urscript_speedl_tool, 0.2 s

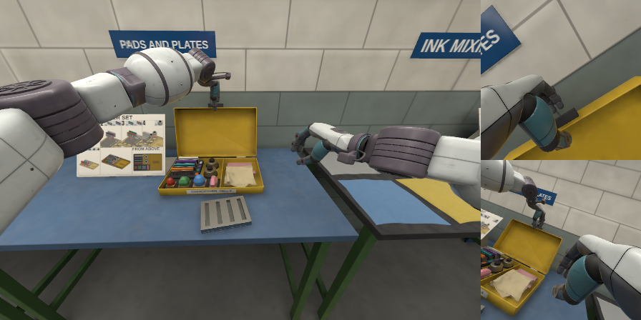R 192 237 473, -33 79 51, -12 -58 81, 25, tips 21 35 153, 30 81 154, 6 81 155. L -128 141 866, -1 92 38, 2 38 -92, 56, tips 21 -20 153, 30 -96 154, 6 -96 154. Base. Camera 1300, 0 48 88, 100 0 0

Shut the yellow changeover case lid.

speedl(in_tool([0.000, 0.000, 0.000, 0.00, 0.00, 0.00]), a=5) # right
rq_move(201) # right
set_thumb([0.000, 0.000, 0.000]) # right
set_index([0.000, 0.000, 0.000]) # right
set_middle([0.000, 0.000, 0.000]) # right
speedl(in_tool([0.001, 0.012, 0.042, -0.03, 0.00, -0.02]), a=5) # left
rq_move(135) # left
set_thumb([0.000, 0.000, 0.000]) # left
set_index([0.000, 0.000, 0.000]) # left
set_middle([0.000, 0.000, 0.000]) # left
set_base([0.000, 0.000, 0.00])
